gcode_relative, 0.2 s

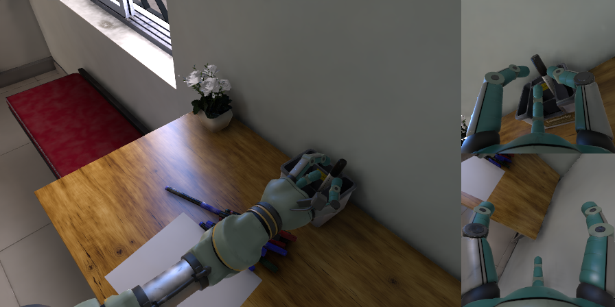R 512 48 207, 55 59 -59, 74 -67 2, 142, tips 0 -82 147, 71 41 147, -71 41 147. L 684 549 109, 72 69 -3, 68 -72 -14, 34, tips 0 26 146, 22 -12 146, -22 -13 146. Camera 513 149 569, -1 69 -72, 100 5 3

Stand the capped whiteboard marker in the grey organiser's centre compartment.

T2 G91 G1 X-21.6 Y-11.6 Z14.3 A-0.1 B0.1 C-2.8 S44.5
T2 M100 (thumb) 0.0 6.3 0.3
T2 M100 (index) 4.6 -3.4 0.1
T2 M100 (middle) -4.7 -3.4 0.0
